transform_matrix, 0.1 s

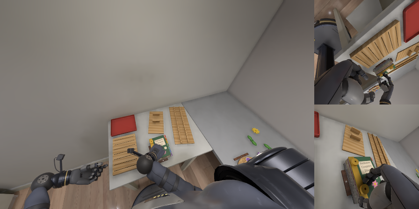R 333 -80 73, 0 -1 -100, 68 -74 1, 35, tips 15 22 124, 23 72 125, 6 72 125, -10 41 65, -21 39 59. L 345 202 152, 0 -98 17, 0 17 98, 19, tips 15 -23 124, 15 -71 125, 7 -43 74, -10 -40 66, -21 -39 59. Base. Camera 125 -25 771, 64 -21 -74, -31 -95 0
right matrix: 0.737 0.676 0.000 0.333 0.676 -0.737 -0.009 -0.080 -0.006 0.007 -1.000 0.073; gripper: 0.035; thumb: 0.015 0.022 0.124; index: 0.023 0.072 0.125; middle: 0.006 0.072 0.125; ring: -0.010 0.041 0.065; little: -0.021 0.039 0.059
left matrix: 1.000 -0.003 0.005 0.345 0.005 0.173 -0.985 0.202 0.002 0.985 0.173 0.152; gripper: 0.019; thumb: 0.015 -0.023 0.124; index: 0.015 -0.071 0.125; middle: 0.007 -0.043 0.074; ring: -0.010 -0.040 0.066; little: -0.021 -0.039 0.059
base: 0.000 0.000 0.000

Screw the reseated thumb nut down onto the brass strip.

right matrix: 0.629 0.778 0.001 0.333 0.778 -0.629 -0.009 -0.080 -0.006 0.007 -1.000 0.081; ring: -0.010 0.040 0.066
left matrix: 1.000 -0.003 0.005 0.345 0.005 0.172 -0.985 0.201 0.002 0.985 0.172 0.152; little: -0.021 -0.039 0.060
